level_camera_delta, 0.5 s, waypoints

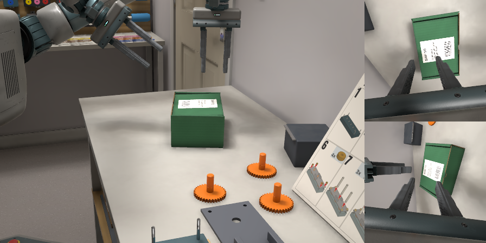R -85 266 1209, 79 61 -3, -61 79 1, 50. L 93 299 1206, -1 100 0, -100 -1 2, 51. Base. Camera 501, 0 36 93, 100 -1 0

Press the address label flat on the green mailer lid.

R500500501500500500500 L506495500500500499500 B500500500
